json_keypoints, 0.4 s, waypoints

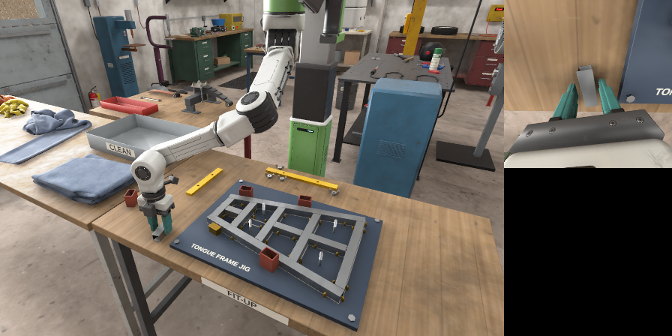R 871 -165 27, 0 0 -100, -21 98 0, 41. Base. Camera 1353 443 658, -76 -42 -50, -48 87 -1
{"arm": {"points": [870.9, -164.3, 146.6, 877.4, -194.3, 26.7, 864.9, -135.1, 26.5]}, "base": [0.0, 0.0, 0.000]}

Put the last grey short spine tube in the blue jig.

{"arm": {"points": [871.0, -164.5, 147.0, 873.4, -174.8, 27.0, 869.2, -154.7, 27.0]}}
